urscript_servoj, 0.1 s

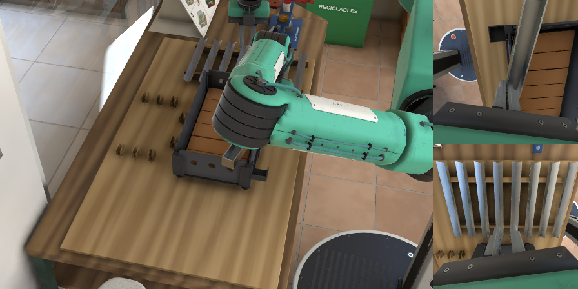R joints 101 50 -102 107 -85 84 -49, 564 -252 141, 0 0 -100, -97 -26 0, 18. L joints 116 30 -113 124 -75 71 -13, 432 83 163, -1 1 -100, 98 -18 -1, 2. Torso joints 640. Base. Camera 252 1129 1121, 19 -68 -71, -96 -29 2
servoj([1.7588, 0.8795, -1.7828, 1.8724, -1.4796, 1.4702, -0.8562]) # right
rq_move(213) # right
servoj([2.0298, 0.5160, -1.9647, 2.1656, -1.3118, 1.2371, -0.2312]) # left
rq_move(250) # left
set_torso([0.640])
set_base([0.000, 0.000, 0.0000])

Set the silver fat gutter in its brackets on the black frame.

servoj([1.7609, 0.9021, -1.7853, 1.8698, -1.4798, 1.4730, -0.7472]) # right
servoj([2.0362, 0.4220, -1.9459, 2.1505, -1.2882, 1.2075, -0.0183]) # left
rq_move(255) # left
set_base([0.000, 0.000, 0.0001])
